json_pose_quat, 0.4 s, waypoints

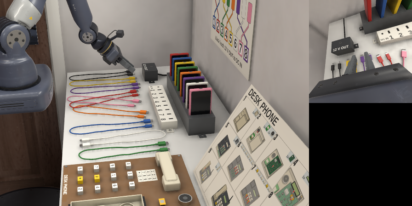R 484 143 881, 71 3 -71, 3 -100 -1, 26. Base. Camera 312 -1496 1535, 14 88 -44, 99 -17 -1
{"arm": {"position": [0.484, 0.143, 0.881], "rotation": [0.009, -0.923, -0.014, -0.383], "gripper": 0.026}, "base": [0.000, 0.000, 0.000]}

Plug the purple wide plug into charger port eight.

{"arm": {"position": [0.485, 0.146, 0.813], "rotation": [0.000, -0.924, 0.011, -0.382]}}
